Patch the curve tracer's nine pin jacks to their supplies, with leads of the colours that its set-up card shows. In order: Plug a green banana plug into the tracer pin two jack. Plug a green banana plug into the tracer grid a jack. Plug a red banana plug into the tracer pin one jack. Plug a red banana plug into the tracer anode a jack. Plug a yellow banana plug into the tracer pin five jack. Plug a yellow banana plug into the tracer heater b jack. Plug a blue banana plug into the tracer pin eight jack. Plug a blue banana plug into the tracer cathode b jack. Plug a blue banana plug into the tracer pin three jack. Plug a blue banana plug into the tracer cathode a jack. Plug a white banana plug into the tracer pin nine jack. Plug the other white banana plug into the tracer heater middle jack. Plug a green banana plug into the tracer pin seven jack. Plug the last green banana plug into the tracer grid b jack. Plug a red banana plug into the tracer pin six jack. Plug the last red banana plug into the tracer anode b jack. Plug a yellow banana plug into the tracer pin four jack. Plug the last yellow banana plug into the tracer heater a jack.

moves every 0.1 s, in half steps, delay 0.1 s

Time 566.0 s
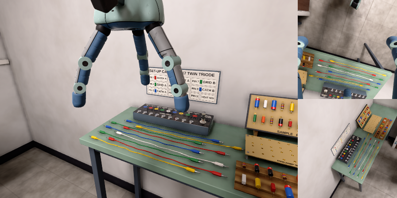C521 R493521315500600501423500564142t500418647i571541647m429541647e470448231

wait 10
B501501500
B503504500
B506508500
B509513500
B511517500
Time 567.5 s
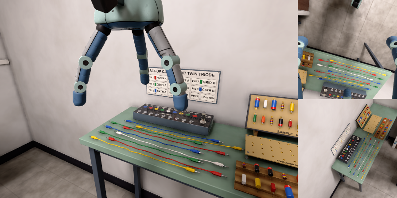C521 R492521316500600501423500564142t500418647i571541647m429541647e470448233

B514520500
B516524500
B519527500
B521529500
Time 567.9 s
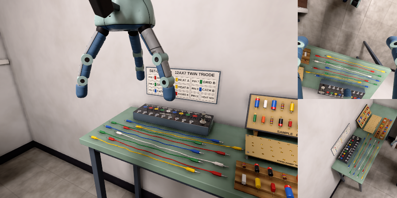C521 R489521326500600501423500564142t500418647i571541647m429541647e467448243

B523532500
B523534500
B524536500
B526537500
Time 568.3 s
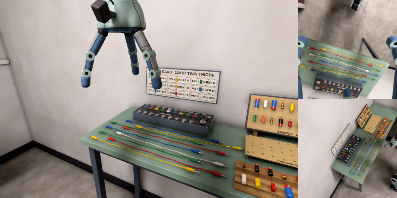C521 R485521343500600501423500564142t500418647i571541647m429541647e463448259

B527538499
B526538499
B526538500
B525537500
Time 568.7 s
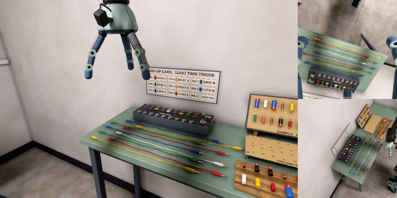C521 R479521365500600501423500564142t500418647i571541647m429541647e456448283

B525535500
B524534500
B522532500
B520530500
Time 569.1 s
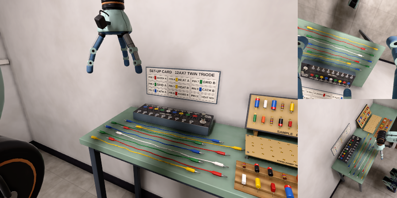C521 R475521381500600501423500564142t500418647i571541647m429541647e453448297

B519527500
B517524500
B514520500
B511516500
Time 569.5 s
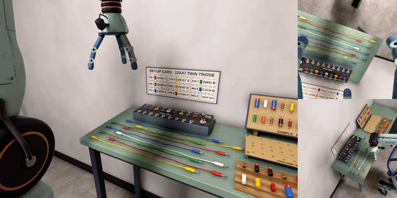C521 R471521395500600501423500564142t500418647i571541647m429541647e449448311

B508512500
B506508500
hold
hold
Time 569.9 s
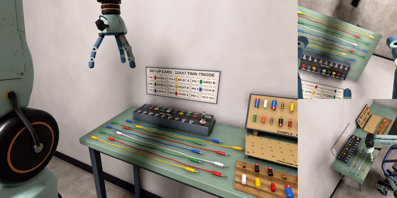C521 R469521402500600501423500564142t500418647i571541647m429541647e447448318

hold
hold
hold
hold
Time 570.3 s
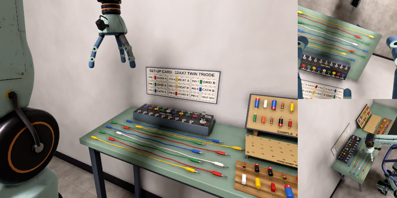C521 R469521401500600501423500564142t500418647i571541647m429541647e447448318

hold
R499502502t500501500i499500500m501500500
R495514513501508504500t500512500i490494500m510494500
R490526526500518511500
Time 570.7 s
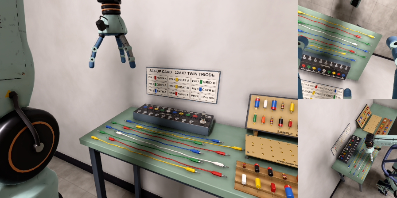C521 R469523403499600501425499566140t500422647i567539647m433539647e447448319

R488534538500528517500t500510499i491495499m509495499
R488540545503534522500t500507499i491495499m509495499
R488540545502538524500t500506500i490495500m510495500
R488538540503540522500t500505500i490494500m510494500
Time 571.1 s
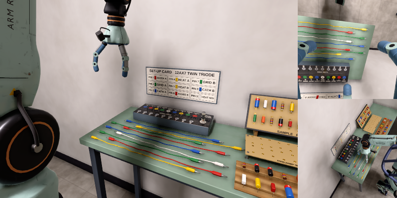C521 R466530411486599503441490580114t500434646i556532646m444532646e449449326

R488536538503540522500t500506500i489494500m511494500
R489534536504538525500t500507500i490494500m510494500
R488534538504538525500t500508500i490494499m510494499
R488538540502540524500t500509500i490494495m510494495
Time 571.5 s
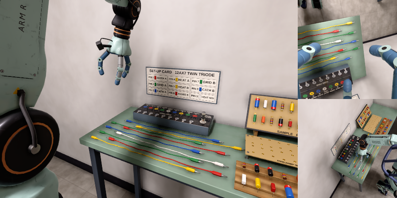C521 R463538420470595510470480593090t500442646i543525647m457525647e452451334

R490536539501536520500t500509500i490494491m510494491
R489534536502530518500t500509500i488493488m512493488
R491530531503522514500t500512495i490494491m510494491
R494524523503514510500t500512491i491494495m509494495
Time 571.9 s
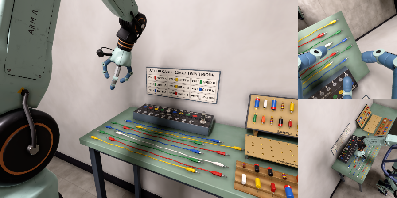C521 R460546429460589521499477597055t500456645i527516634m473516634e456454342

R496514511501508504500t500512488i492495498m508495498
R499504504t500512491i489494499m511494499
Rt500509495i495498500m505498500
Rt500506498i496498500m504498500
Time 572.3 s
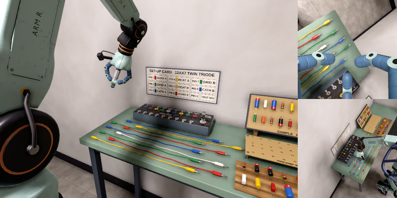C521 R459548431459588522503477597031t500471634i518510633m482510633e457454344

Rt500504499i497498500m503498500
Rt500504500
Rt500508500
Rt500506500
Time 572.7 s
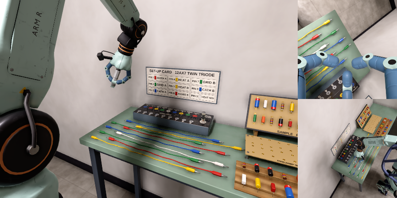C521 R459548431459588522503477597021t500478633i514508633m486508633e457454344

Rt500505500
R499504502t500501499i497498498m503498498
R498524512t500499500i499500500m501500500
R496550522t500503498i495497497m505497497
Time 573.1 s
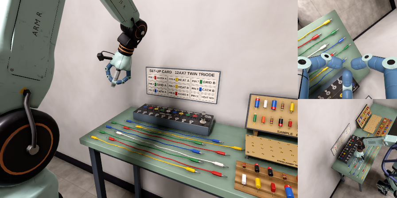C521 R459548431459588522503477597016t500482632i513507632m487507632e457455344

R494578534t500502501i502501501m498501501
R491596543500498500500i502501501m498501501
R490602545t500500501
R490606545
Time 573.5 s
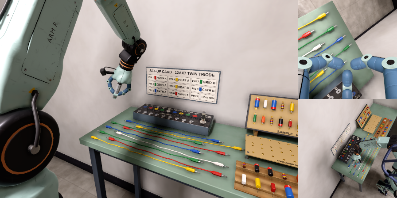C521 R457566439458588521502477597015t500484633i513507632m487507632e460461355

R492606546503500499500
R493602544
R493592538
R494582530
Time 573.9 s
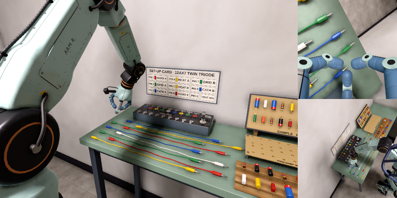C521 R455589449458588521501477597016t500484632i514508632m486508632e464473372

R496562518
R499542508500500500500
R499520502
R499506502
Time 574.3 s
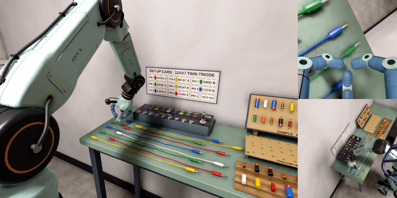C521 R455601452458588521501477597016t500484632i514508632m486508632e466483380

hold
hold
R492506499500506500500
R484514498500510500500
R482522498500512500500
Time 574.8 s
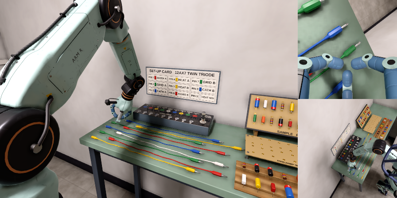C521 R453602452459588523504477597016t500484632i514508632m486508632e465483381

R486526497500510500500
R492524497500506500500
R498516499
hold
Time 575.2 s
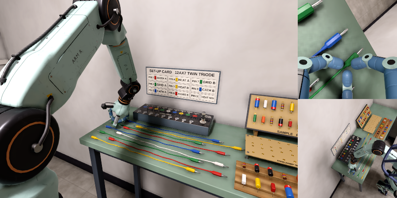C521 R451608452460588525510477597016t500484632i514508632m486508632e465485382

hold
hold
R500506500t500505500i496498501m504498500
R500508500
Rt500505500m504498500
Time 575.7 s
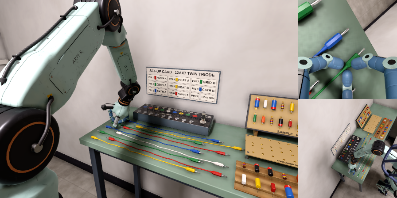C521 R451608452460588525510477597015t500485632i514508632m487507632e465485383

Rt500504500m504498500
R500502500t500504500i496498500m504497500
R500494500t500504500m499500500
R500484500t500503498i496498498m504497497
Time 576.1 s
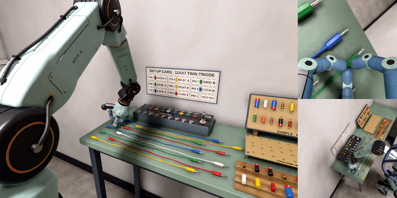C521 R451607452460588525510477597008t500491633i513507633m491506634e465485382

R500474500t500507495i492496495m510494493
R500466500
R500468500t500507495i494496496m510493493
R499480502t500508495i495497497m510492492
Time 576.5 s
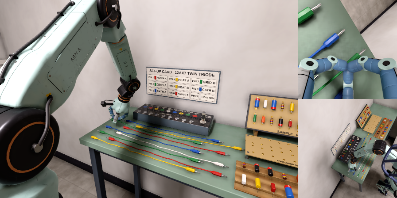C521 R451602452460588525510477597001t500492633i507504630m492506633e464482380

hold
R500500500t500508494m511492491
Rt500508494
hold
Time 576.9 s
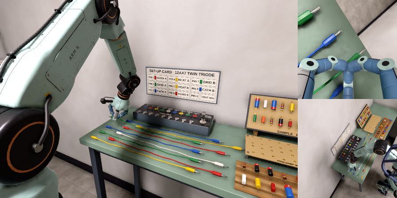C521 R451600452460588525510477597001t500492633i506504630m493506633e464480379

hold
hold
hold
hold
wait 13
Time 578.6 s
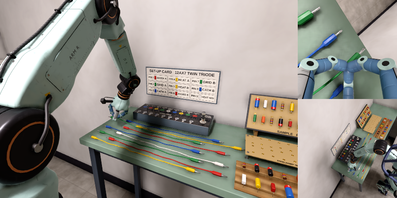C521 R451600452460588525510477597000t500492633i506504630m493507633e464480379

R506478500498498493500
R510456502497494484500
R514442503494488470500
R519440505490484458500
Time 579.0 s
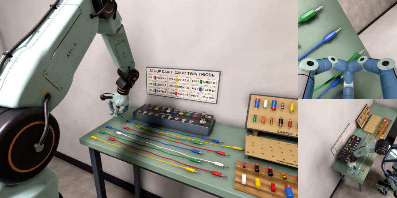C521 R453592452470593521502478598000t500492633i506504630m493507633e460475375

R523444506487482453500t500509494i493496495m512491490
R523452506488482451500t500510493i492495494m513490489
R523460506488482451500t500511492i491494493m514489487
R521466506488482451500
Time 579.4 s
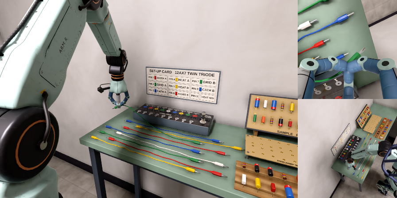C521 R458583453498599513485487598000t500493633i506504630m493507634e455472373

R521474506488482451500
R521480506488482451500
R519484505488482451500
R518486504488480451500
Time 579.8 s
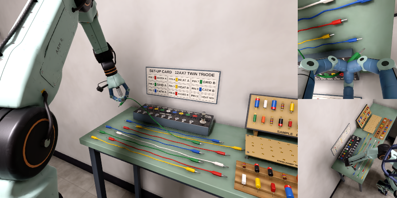C521 R464577454532594507471503596000t500493633i506504630m493507634e448472375

R518490504488482451500
R519492505488482451500
R523494506488482451500
R528494506490482452500m514489487
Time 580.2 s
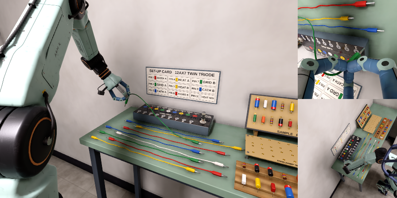C521 R469574455563577506463524590000t500493633i506504630m493507634e442476379

R540498508490484456500
R556502510491486465500
R570510513495492479500i492495493m513490488
R567520514i491494492m514489487
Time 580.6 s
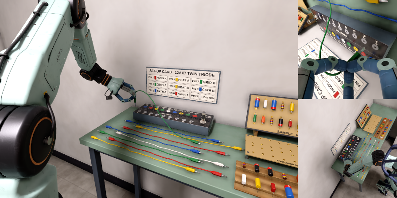C521 R480573457582557510462540583000t500493633i506504630m493507634e440482385

R545530510t500510493i492495494m512490489
R520532503t500508494i494496495m510491491
R503520499
R500508500
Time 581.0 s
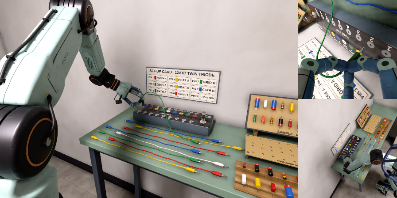C521 R488579459583556510463541583000t500493633i506504630m493507634e444486388

hold
R500500500
hold
hold
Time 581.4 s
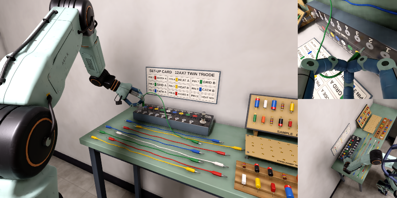C521 R488580459583556510463541583000t500493633i506504630m493507634e444487388

R497510501506504500500
R497522503513508500500
R502520507510506502500
R510514508
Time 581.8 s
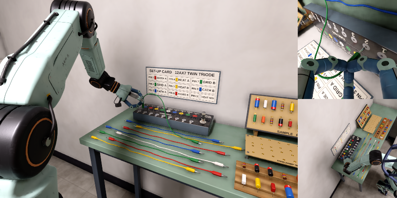C521 R488583460583555510466536587000t500493633i506504630m493507634e444489390

R512510509
R510508508
R506506506
R505506504
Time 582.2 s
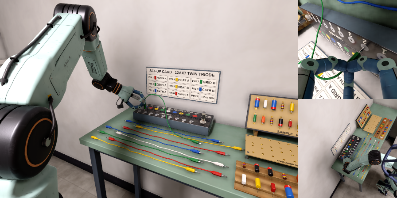C521 R490584461583556510466535587000t500493633i506504630m493507634e445491391

R504506501
R500506500
R496506499
R496506499
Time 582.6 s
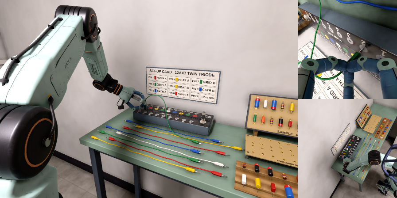C521 R491586462582556510466535587000t500493633i506504630m493507634e445492392

hold
Rt500509494m511491490
Rt500510493i492495494m512490489
Rt500511492i491495492m514489487
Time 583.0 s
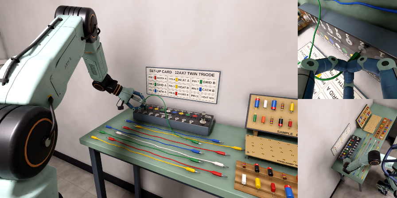C521 R490586461583556510466535587000t500493633i506504631m493507634e445492392

Ri490494492
hold
R500500500499500504500t500513490i488493489m517487484
R501500498496498518500t500517487i484491485m521485479
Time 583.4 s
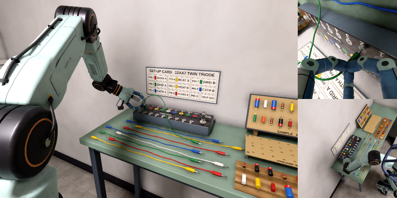C521 R490586461582556510466535587000t500493633i506504631m493507634e445492392

R501500496492496533500t500515488i486491487m519486481
R501498496490496539500t500513491i488493490m516487485
R501498498489496541500t500513490
R500498500491494542500m517487484
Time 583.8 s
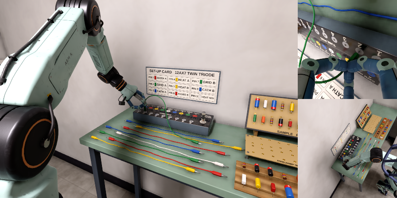C521 R490587461564577507454530583000t500493633i506504631m493507634e450486387

R500500500493494538500
R502506501494496521500t500511492i490494491m515488486
R502514501497498508500t500509494i493495494m512490490
R499518502499500502500t500510493i492495493m513489488
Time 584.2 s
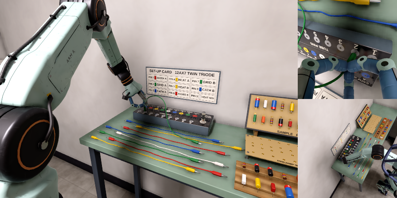C521 R490587461550587506446525581000t500493633i506504631m493507634e454484385

R500522500t500511492i490494491m515488486
R500524500t500513490i488493489m517487484
R500522500t500515489i486492487m519486481
R500522500t500516488i485491485m521485479
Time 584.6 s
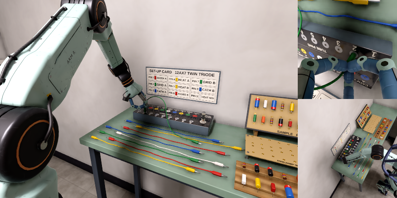C521 R490589461549587507446524581000t500493633i506504631m493507634e455485386

Rt500518486i483490483m522484477
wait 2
R500510500t500517487i484490484
R500500500t500511492i489493490m515488485
R498496499t500499497i500500498m502496494
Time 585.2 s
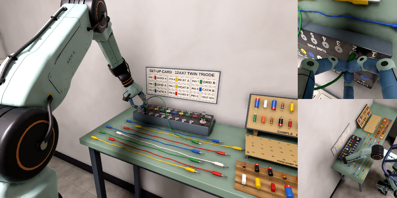C521 R490589461549587506446524581000t500493633i506504631m493507634e455485386

R496488499t500492499i507504501m493501498
R488470498t500491500i508505502m492502499
R483454494t500492501m492502501
R496442475496500501500t500497501m497501501
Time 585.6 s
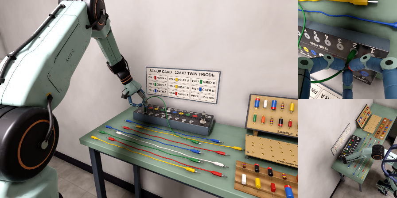C521 R488584461549587506446525581013t500485632i512507632m487508632e454483385

R519438454491498501500
R550460437486494503500t500501500
R571492432480492508500
R580510431476492508500
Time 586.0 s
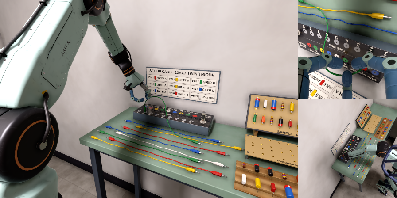C521 R497575448547589499442531576017t500484632i514508633m486508633e457474375

R582514432474492508500
R580520433473490509500
R580526433473490509500
R579530435474490508500
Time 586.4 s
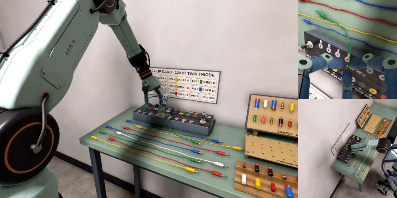C521 R515579433541590485435541564017t500484632i514508633m486508633e466475373

R577534434476490508500
R577538434480492508500
R576540438483494505500
R565540445
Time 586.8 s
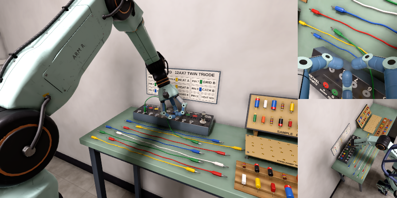C521 R530586420538589474429545554017t500484632i514508633m486508633e474479373

R553540453
R534538470
R519532483
R506518494
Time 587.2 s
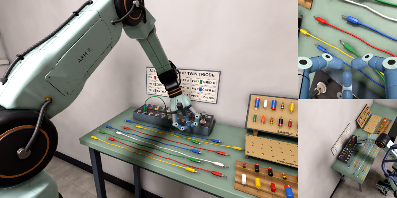C521 R540595412538588473428547552017t500484632i514508633m486508633e481483372

hold
hold
hold
R503506491500494500500
R509514482500486500500
